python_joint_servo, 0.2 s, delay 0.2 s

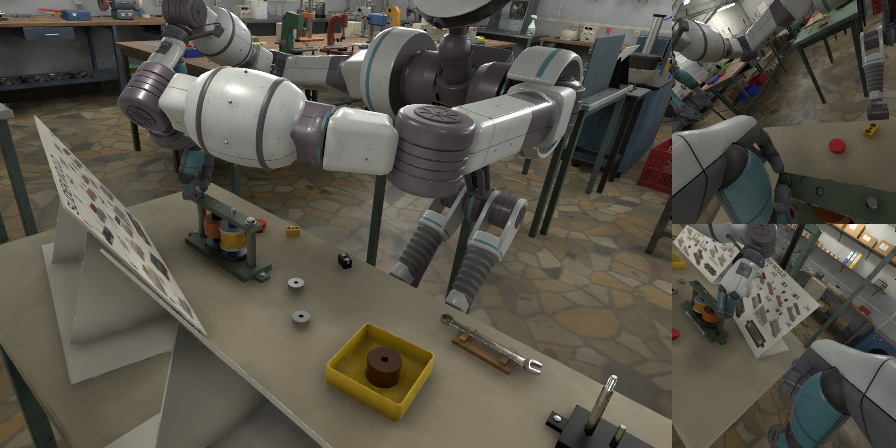R joints 11 79 46 115 91 -79 -2, 573 -532 202, 0 0 -100, 94 35 0, 44, tips 21 26 153, 30 90 155, 6 90 154. L joints 122 4 -85 67 124 -85 -77, 692 -232 111, 0 0 -100, 77 64 0, 8, tips 24 -38 133, 26 -79 136, 8 -54 88. Torso joints 350. Base. Camera 1152 532 514, -67 -57 -47, -67 74 7
right.servo_j([0.189, 1.373, 0.807, 2.009, 1.596, -1.377, -0.026])
right.gripper.move(0.044)
right.move_thumb(0.021, 0.026, 0.153)
right.move_index(0.030, 0.090, 0.155)
right.move_middle(0.006, 0.090, 0.154)
left.servo_j([2.134, 0.063, -1.487, 1.176, 2.158, -1.484, -1.338])
left.gripper.move(0.008)
left.move_thumb(0.024, -0.038, 0.133)
left.move_index(0.026, -0.079, 0.136)
left.move_middle(0.008, -0.054, 0.088)
torso.move(0.350)
base.move(0.000, 0.000, 0.000)

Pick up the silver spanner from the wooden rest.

right.servo_j([0.190, 1.375, 0.808, 2.011, 1.596, -1.378, -0.023])
left.servo_j([2.179, 0.144, -1.476, 1.288, 2.164, -1.394, -1.168])
left.move_index(0.026, -0.078, 0.135)
left.move_middle(0.008, -0.054, 0.092)
